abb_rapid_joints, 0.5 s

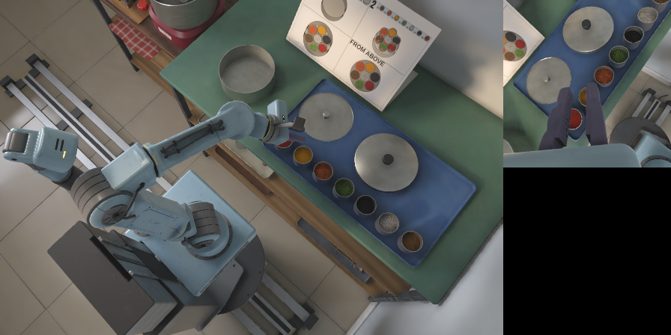R joints 29 -21 23 128 -51 42 -126, 391 -90 245, 56 -55 -62, -70 -71 0, 17. Torso joints 345. Base. Camera 54 -316 1166, 20 27 -94, 69 -73 -6
MoveAbsJ [29.3,-21.2,22.9,127.8,-50.6,41.9,-126.1], vmax, fine, tool0;
g_MoveTo 17.4;
Set_torso [345.4];
Set_base [0.0,0.0,0.0];

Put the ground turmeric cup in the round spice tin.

MoveAbsJ [29.0,-21.4,22.5,127.1,-50.1,42.6,-127.3], vmax, fine, tool0;
Set_torso [292.3];
Set_base [0.0,0.2,0.0];
